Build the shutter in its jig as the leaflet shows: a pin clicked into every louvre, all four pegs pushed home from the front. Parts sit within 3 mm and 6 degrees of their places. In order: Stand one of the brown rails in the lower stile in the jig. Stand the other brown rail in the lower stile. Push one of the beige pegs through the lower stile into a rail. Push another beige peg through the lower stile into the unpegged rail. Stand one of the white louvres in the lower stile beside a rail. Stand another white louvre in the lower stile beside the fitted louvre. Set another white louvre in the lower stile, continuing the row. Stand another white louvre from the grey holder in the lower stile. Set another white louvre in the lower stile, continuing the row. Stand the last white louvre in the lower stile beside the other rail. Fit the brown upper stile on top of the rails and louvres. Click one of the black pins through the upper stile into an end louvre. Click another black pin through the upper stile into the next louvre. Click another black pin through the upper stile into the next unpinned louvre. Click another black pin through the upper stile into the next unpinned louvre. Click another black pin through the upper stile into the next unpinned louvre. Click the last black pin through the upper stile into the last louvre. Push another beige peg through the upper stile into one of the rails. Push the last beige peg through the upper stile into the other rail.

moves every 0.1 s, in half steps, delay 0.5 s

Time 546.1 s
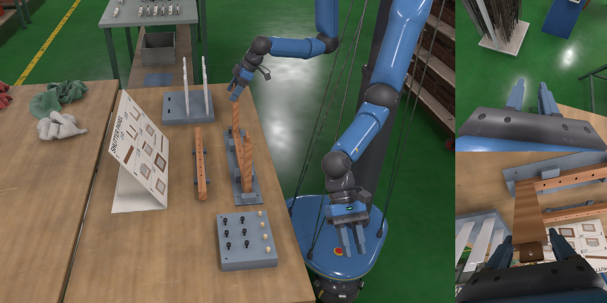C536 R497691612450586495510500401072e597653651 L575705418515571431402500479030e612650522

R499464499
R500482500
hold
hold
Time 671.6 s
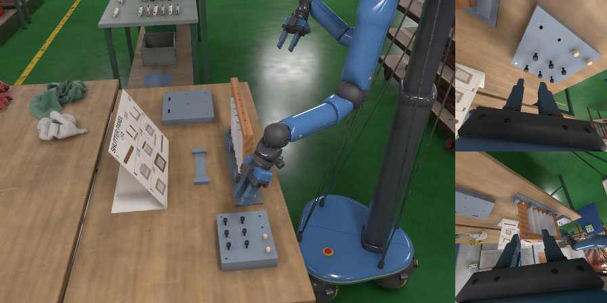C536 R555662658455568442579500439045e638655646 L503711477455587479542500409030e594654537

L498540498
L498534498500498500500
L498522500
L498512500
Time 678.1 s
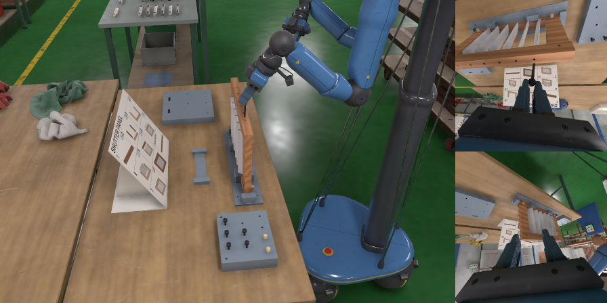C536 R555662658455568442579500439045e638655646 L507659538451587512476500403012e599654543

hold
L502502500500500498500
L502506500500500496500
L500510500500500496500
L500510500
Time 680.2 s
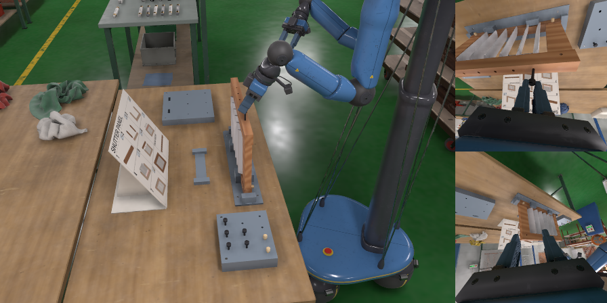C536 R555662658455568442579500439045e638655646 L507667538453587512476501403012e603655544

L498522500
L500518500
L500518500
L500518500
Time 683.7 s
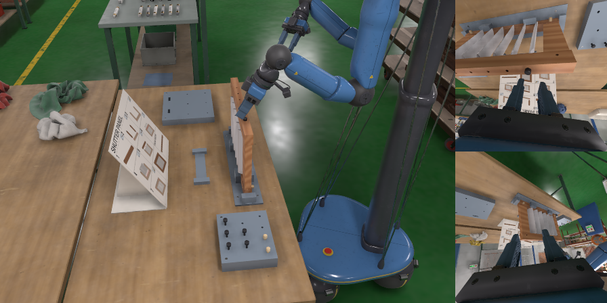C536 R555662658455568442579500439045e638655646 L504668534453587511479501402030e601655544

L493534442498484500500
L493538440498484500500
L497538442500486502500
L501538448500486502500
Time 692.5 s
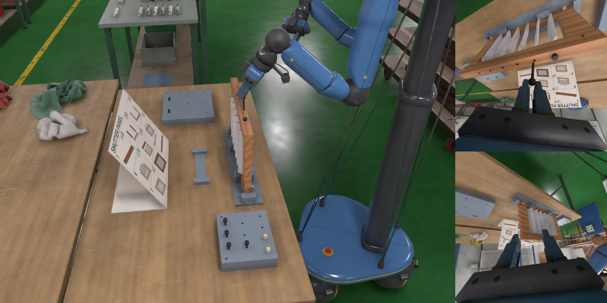C536 R555662658455568442579500439045e638655646 L506659551454586520459499409012e598654544

L500512500
L500512500
L500510500
L500510500
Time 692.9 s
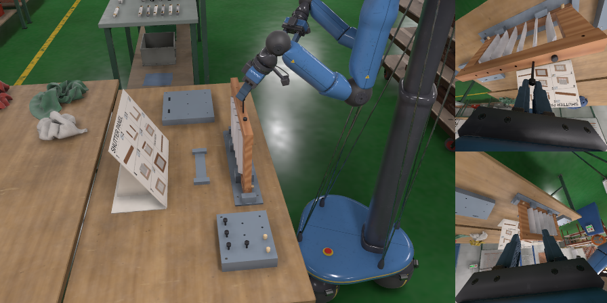C536 R555662658455568442579500439045e638655646 L506662551452586519459497409012e600655544

L500510500
L500510500
L500512500
L502514500
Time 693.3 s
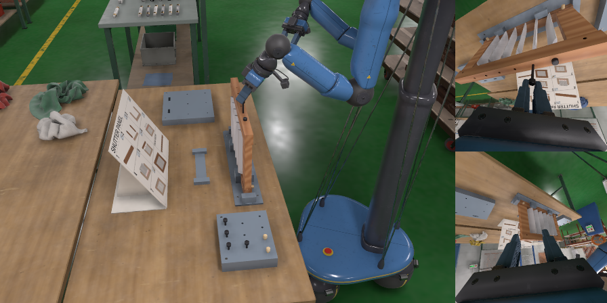C536 R555662658455568442579500439045e638655646 L505664551453586519459497409012e602655544

L500516500
L500514500
L500514500
L500516500
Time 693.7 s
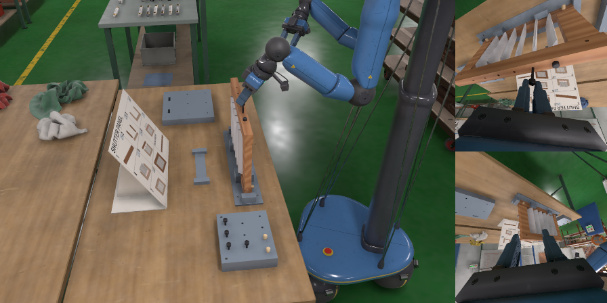C536 R555662658455568442579500439045e638655646 L505666551452586519459497409012e603655544

L500520500
L498524500
L498520500
L500518500
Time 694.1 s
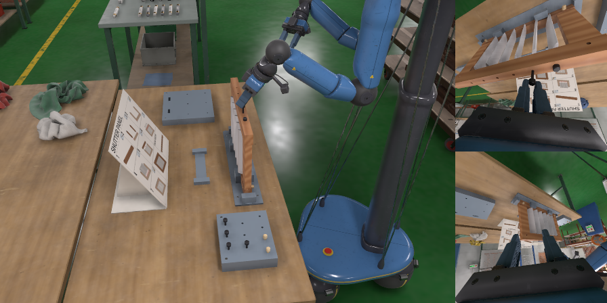C536 R555662658455568442579500439045e638655646 L506668551452586519459497409012e605655544

L500518500
L500518500
L500518500498500500500
L498518500
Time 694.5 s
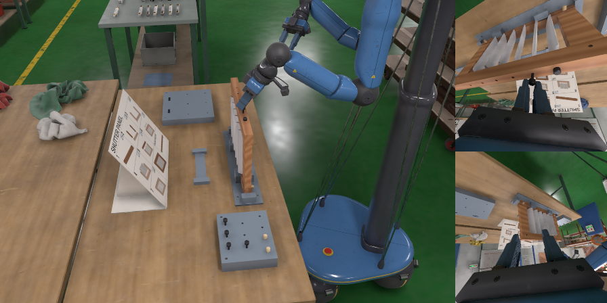C536 R555662658455568442579500439045e638655646 L506671551452586519459497409012e606655545

L498514500
L500508500
L500502500
hold
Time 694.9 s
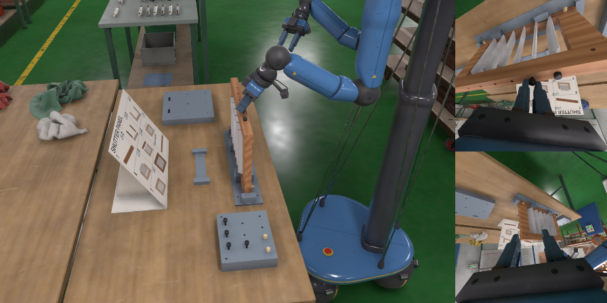C536 R555662658455568442579500439045e638655646 L506673551452586519459497409012e607655545

L498500500
hold
hold
L500500500500500500514
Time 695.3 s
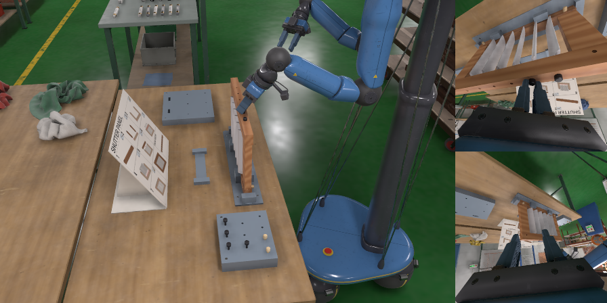C536 R555662658455568442579500439045e638655646 L506674551451586518459496409012e608654545

hold
hold
hold
hold
hold
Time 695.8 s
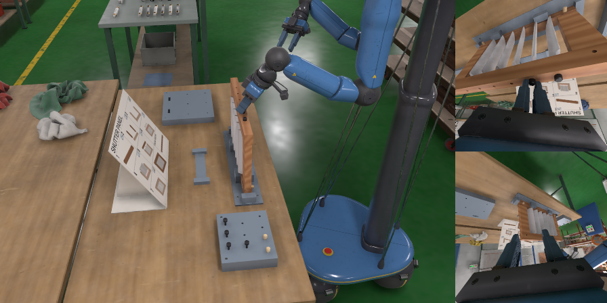C536 R555662658455568442579500439045e638655646 L505674551452586518459496409012e607655545

L500488500
L498474496500500500504
L491464482500496500500
L484464461502490500500
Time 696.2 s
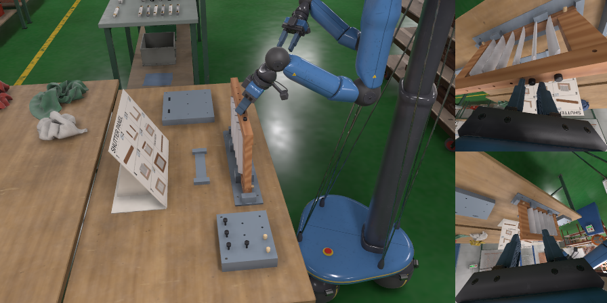C536 R555662658455568442579500439045e638655646 L505674551452586518459496409026e607654545

L475484437502484500500
L468508420500482500500
L472518424500482500500
L481520435500484500500
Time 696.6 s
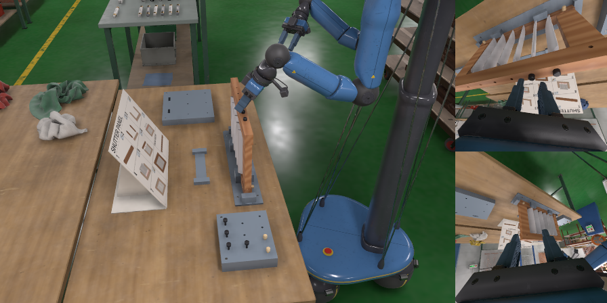C536 R555662658455568442579500439045e638655646 L505670550452586518459496409030e606655545

L485522435500484500500
L488526431500482500500
L489526433500484500500
L493524440500486500500
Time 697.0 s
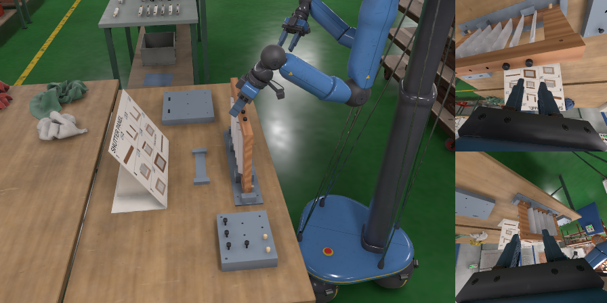C536 R555662658455568442579500439045e638655646 L499669536450586513470497405030e599654543

L497528438500484500500
L497534434500482500500
L499534436500484500500
L501534440500486500500
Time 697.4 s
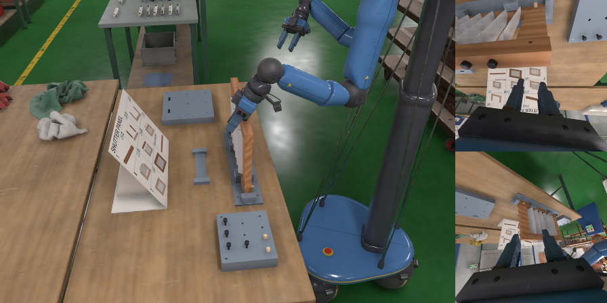C536 R555662658455568442579500439045e638655646 L496674521449586507482498402030e596654542

L503534442500484500500
L505536440500484498500
L507540438500484498500
L509540438500484500500
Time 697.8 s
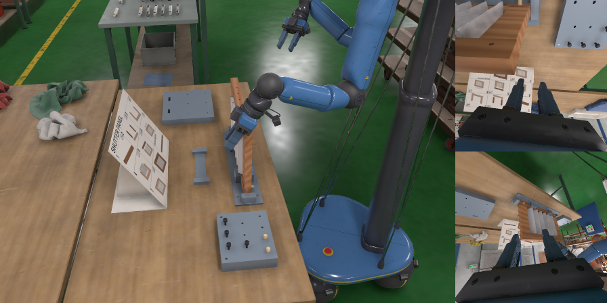C536 R555662658455568442579500439045e638655646 L495681507449586502494499400030e594654540

L509538442500484500500
L511538444500486500500
L513542443500486500500
L513544441498484500500
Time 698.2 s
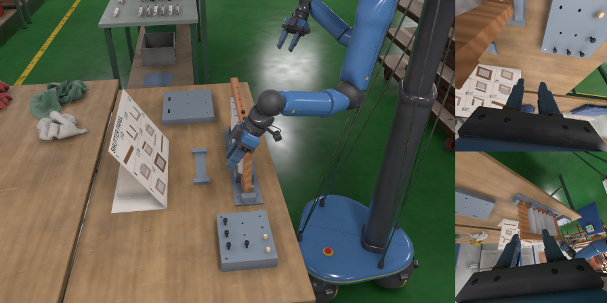C536 R555662658455568442579500439045e638655646 L496689493450586497506499400030e592654537

L513542445498484498500
L513540447500486498500
L513544443500484500500
L517550437500482500500
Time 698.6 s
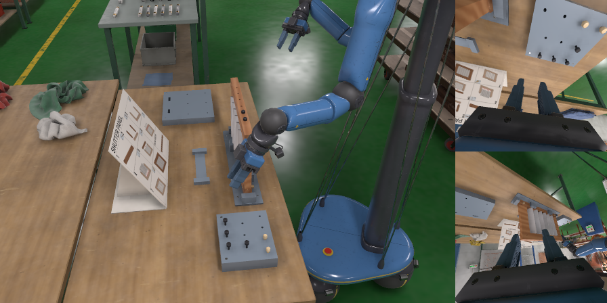C536 R555662658455568442579500439045e638655646 L498698480450586492517500401030e591653534

L519552435500482500500
L519550439500482500500
L514536455500488500500
L509520472500492498500
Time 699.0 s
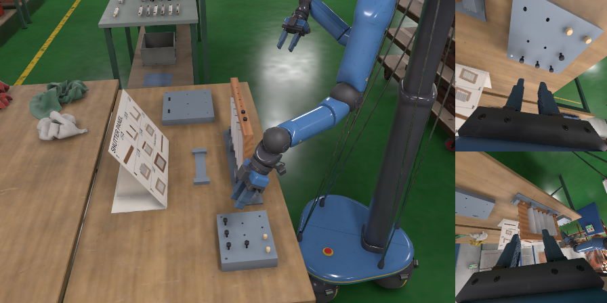C536 R555662658455568442579500439045e638655646 L500708468452587486528500404030e588652530

L505510488
L500502496498498500500
L500500500
hold
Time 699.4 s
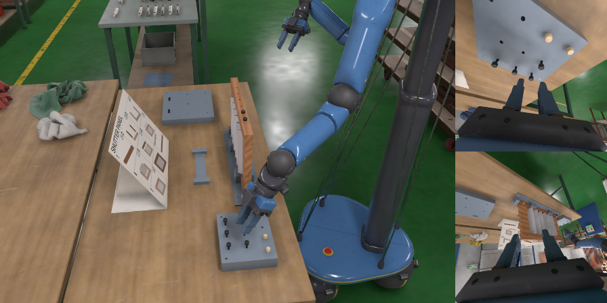C536 R555662658455568442579500439045e638655646 L504719454454587480541501409030e585650524

hold
hold
hold
L502506498
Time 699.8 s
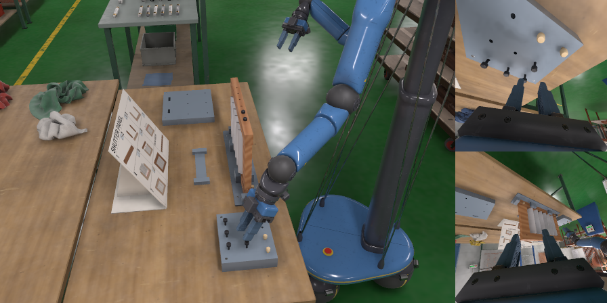C536 R555662658455568442579500439045e638655646 L505721451455587479543500410030e583649521

L502516498
L502528498
L502534500
L502528500
L500518500
L500510500
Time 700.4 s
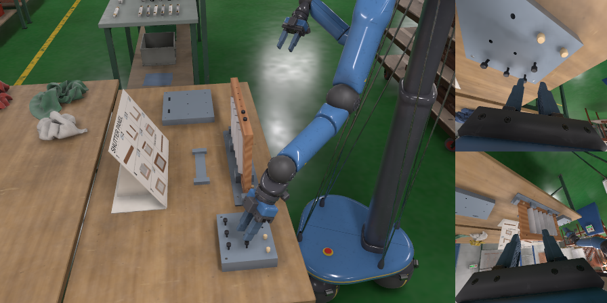C536 R555662658455568442579500439045e638655646 L505722451455587479543500410030e583649521

hold
hold
L500500500500500500470
hold
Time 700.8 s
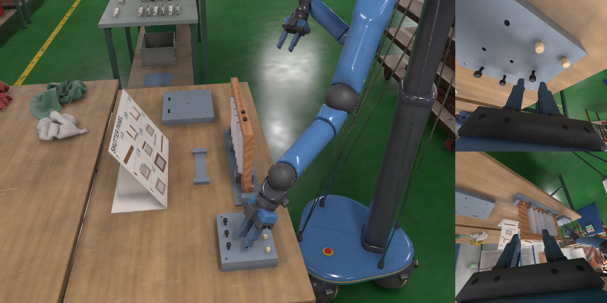C536 R555662658455568442579500439045e638655646 L505728451455587479543500410030e582648519

hold
hold
hold
hold
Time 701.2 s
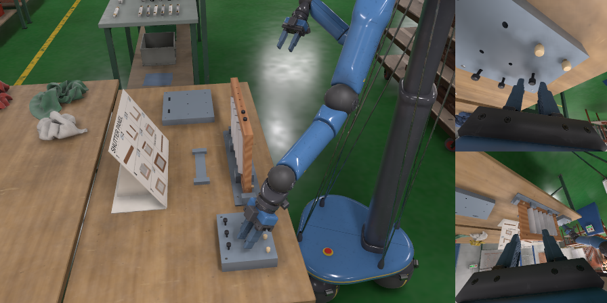C536 R555662658455568442579500439045e638655646 L505729451455587478543500410030e581648519

hold
hold
L502486500
L502470500
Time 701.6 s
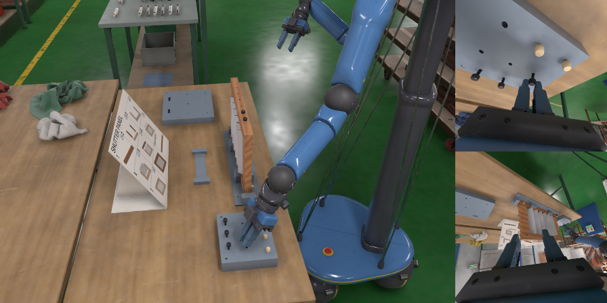C536 R555662658455568442579500439045e638655646 L505730451455587478543500410012e581648519

L500450500
L500434502
L499430518500504500500
L498436538500508500500
L497442564500514502500
L494448584500520502500
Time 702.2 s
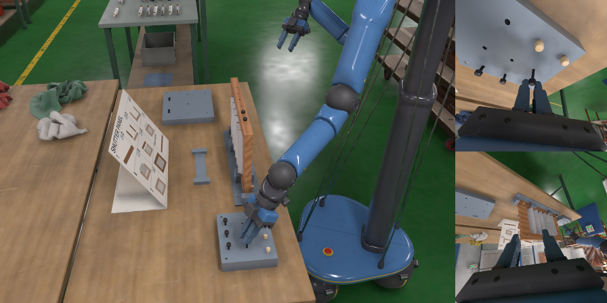C536 R555662657455568442579500439045e638655646 L506725451455587478543500410012e582649520

L492456582502520502500
L490460570502516502500
L489460565502514502500
L489458565500516502500
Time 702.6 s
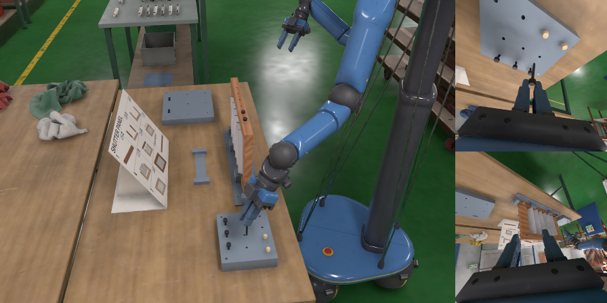C536 R555662657455568442579500439045e638655646 L505710457454587480539500408012e586651525

L489458563500516502500
L487458561502514502500
L487458561502514502500
L487456561500514502500
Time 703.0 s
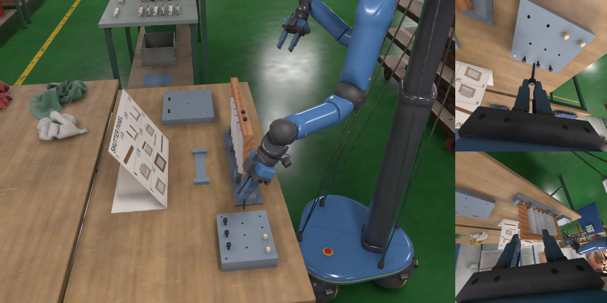C536 R555662658455568442579500439045e638655646 L504700474451586486527500404012e592653534

L487454563500514502500
L487454563502516502500
L487456561502514502500
L489458560502514500500
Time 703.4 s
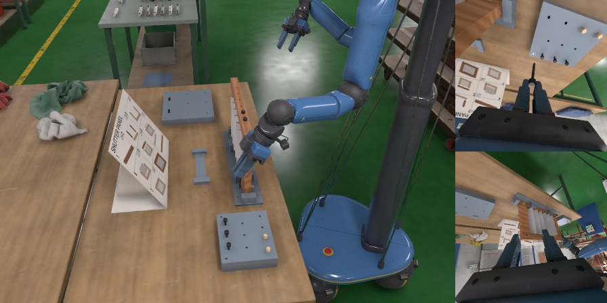C536 R555662658455568442579500439045e638655646 L501691488448585492516501401012e595654538

L489458563500514500500
L489456565500516502500
L491458564500516502500
L493460562500514502500
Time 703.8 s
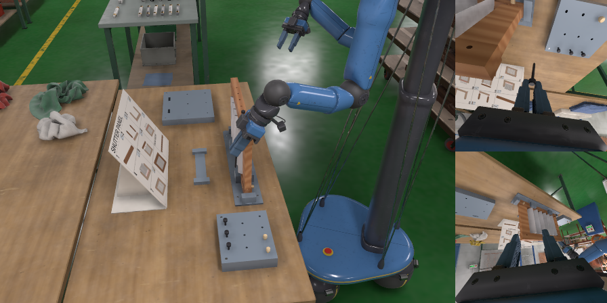C536 R555662658455568442579500439045e638655646 L498681502447585498505501400012e597654540

L495462564502514500500
L497462566502516500500
L501466566500516500500
L503470566500514500500
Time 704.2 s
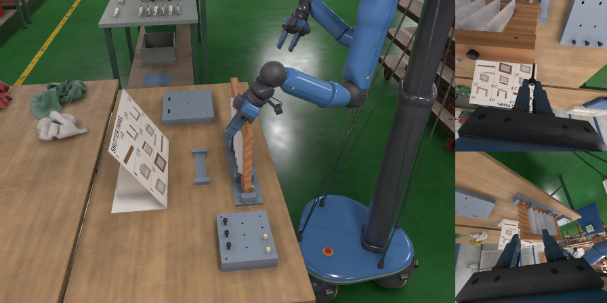C536 R555662658455568442579500439045e638655646 L496671516446584504494501400012e596654541

L507472564500514500500
L511476567500516498500
L516482571498518498500
L524486575498518496500
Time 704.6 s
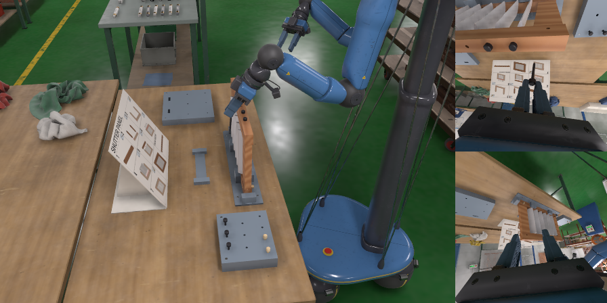C536 R555662658455568442579500439045e638655646 L495663530446584510483501401012e594654542

L532494578500518494500
L536502574500516496500
L526512547500512498500
L511518519500506498500
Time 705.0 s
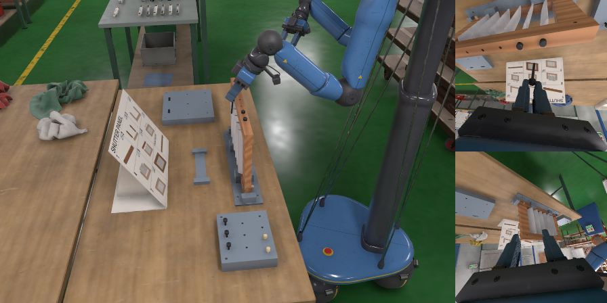C536 R555662658455568442579500439045e638655646 L497657545449584515472500404012e592654543

L504514504
L500506500
hold
hold
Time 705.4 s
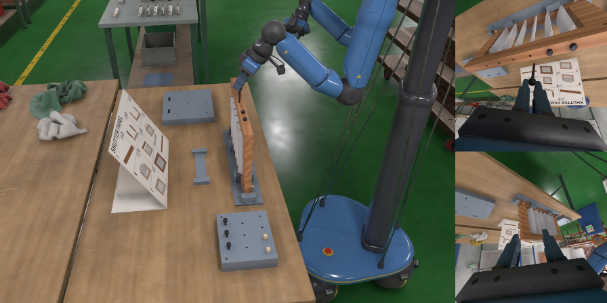C536 R555662658455568442579500439045e638655646 L504657561453586520460500408012e594654545

hold
hold
hold
L500502500500500498500
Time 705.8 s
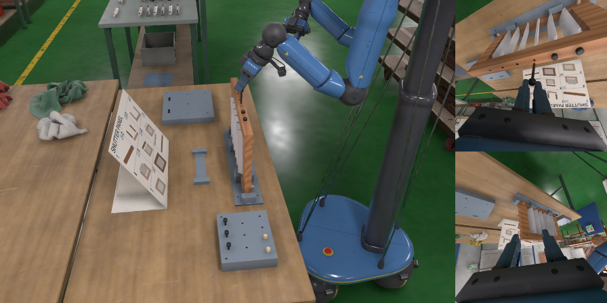C536 R555662658455568442579500439045e638655646 L504659563454586521459500409012e597654545

L500506500498500496500
L500508500498500494500
L500510502
L500510502500500498500
L502510500
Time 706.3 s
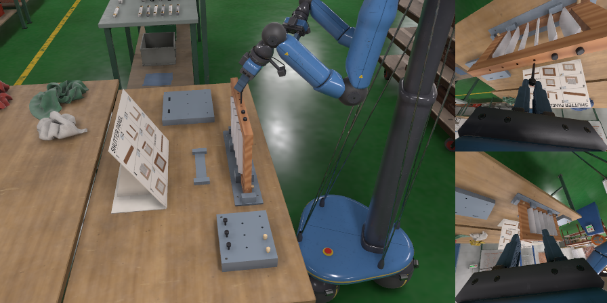C536 R555662658455568442579500439045e638655646 L504659563454586521459500409012e597654545

L502510498
L500512500
L500512500
L500510500
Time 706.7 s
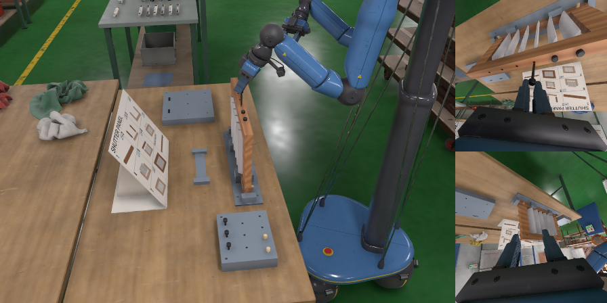C536 R555662658455568442579500439045e638655646 L504661563457588520459501409012e595654545

L500510500
L500510500
L500510500
L500512500
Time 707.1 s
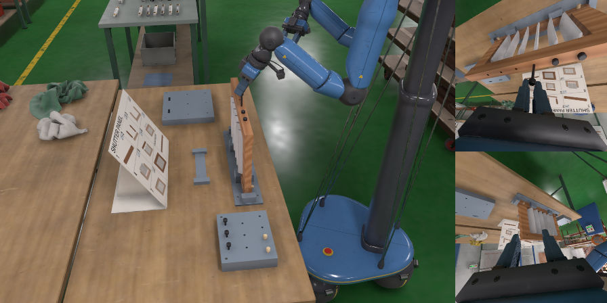C536 R555662658455568442579500439045e638655646 L504664563458588520459501409012e597654545

L502514500
L500514500
L500514500
L500514500
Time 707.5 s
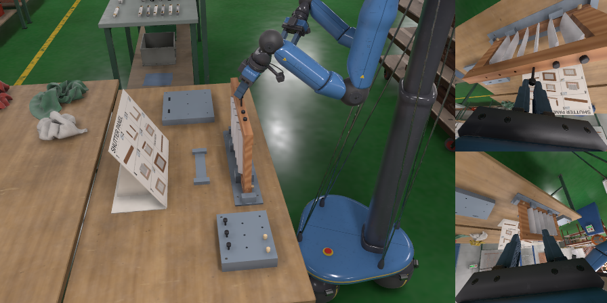C536 R555662658455568442579500439045e638655646 L504666563457588520459501409012e598654545

L500516500
L500520500
L500524500
L500522500
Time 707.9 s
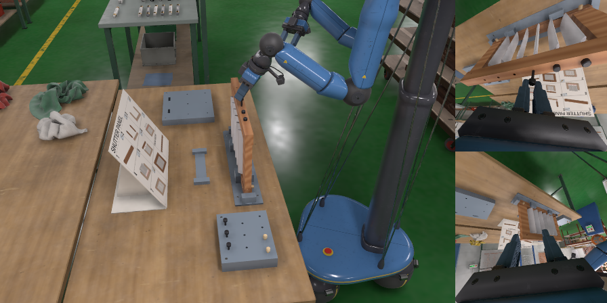C536 R555662658455568442579500439045e638655646 L504668563457588520459501409012e599654545

L500520500
L500518500
L500516500
L500516500
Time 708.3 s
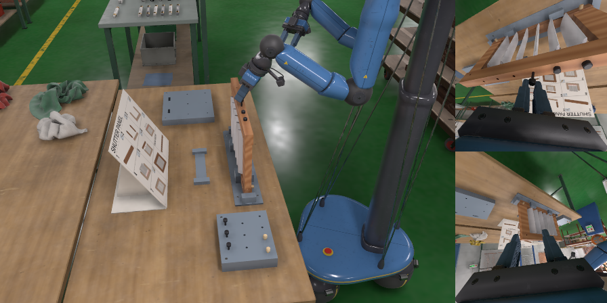C536 R555662658455568442579500439045e638655646 L504670563457588520459501409012e601654545

L500518500
hold
L500508500
L500502500
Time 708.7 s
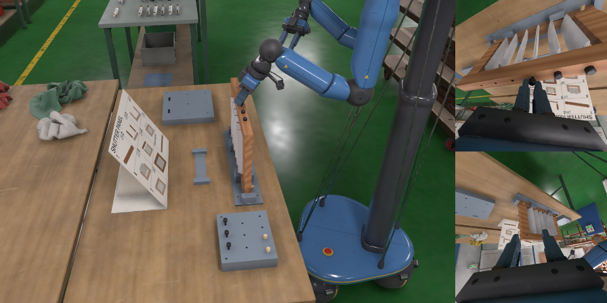C536 R555662658455568442579500439045e638655646 L504673563457588520459501409012e602655545

hold
hold
L500500500
hold
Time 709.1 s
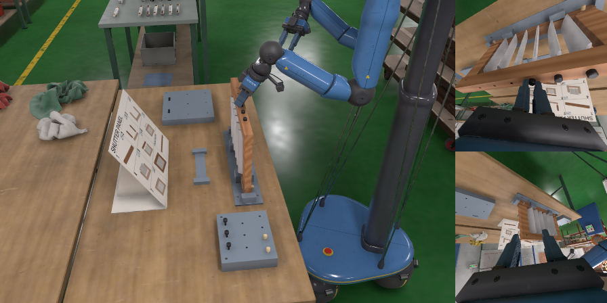C536 R555662658455568442579500439045e638655646 L504674563457588520459501409012e603655544

L500500500500500500514
hold
hold
hold
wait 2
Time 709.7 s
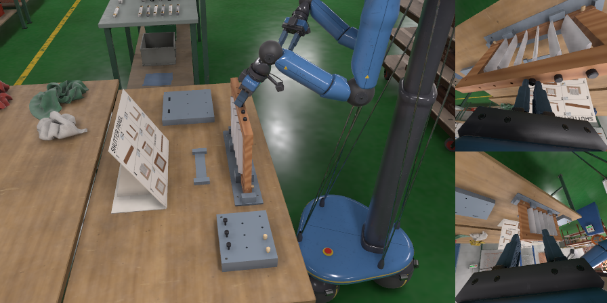C536 R555662658455568442579500439045e638655646 L504674563457588520459501409012e602655545

L500486500
L498474496500500500504
L491466480500496500500
L482464461500490500500
